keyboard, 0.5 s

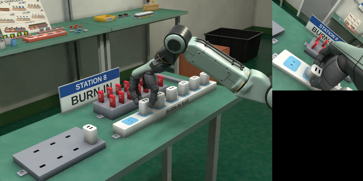R 17 459 1032, 0 100 -1, -72 1 69, 37, tips 20 28 148, 31 84 150, 8 84 150, -13 50 76. Camera 540, -1 38 93, 100 3 0

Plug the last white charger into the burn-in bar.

> a25 r37 s24 q12 x1 thumb 0 0 1 ring 0 -1 1
